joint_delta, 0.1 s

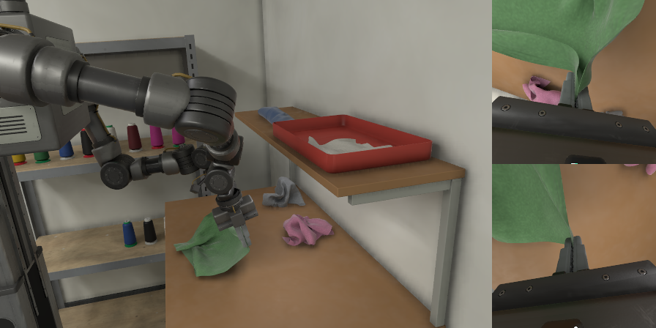R joints 75 14 -116 88 -53 -27 73, 524 -111 100, 26 3 -97, 97 -2 26, 2. L joints 12 -3 -16 92 -19 -85 -137, 530 99 100, 32 -11 -94, -10 98 -15, 2. Torso joints 944. Base. Camera 358 -959 592, 20 93 -30, 97 -23 -7

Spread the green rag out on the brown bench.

R490493494477519485482498 L517504493466499513499498 B500500500
